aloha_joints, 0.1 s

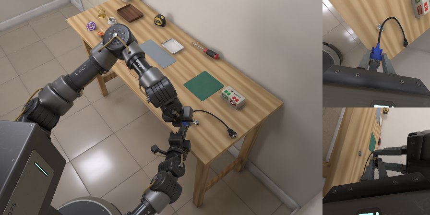R joints 65 -22 -60 47 -35 1 119, 563 365 133, 12 96 -26, -22 28 93, 12. L joints 122 41 -125 105 -76 0 57, 565 394 136, 25 23 -94, 97 -6 25, 33. Torso joints 634. Camera 606 -215 1049, -13 59 -79, 99 13 -6
[2.129, 0.716, -2.185, 1.831, -1.321, -0.004, 1.002, 0.30, 1.140, -0.380, -1.041, 0.814, -0.605, 0.011, 2.084, 0.11, 0.634]

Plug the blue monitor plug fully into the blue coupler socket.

[2.129, 0.715, -2.186, 1.832, -1.323, -0.005, 1.004, 0.00, 1.140, -0.379, -1.041, 0.818, -0.607, 0.008, 2.086, 0.00, 0.635]
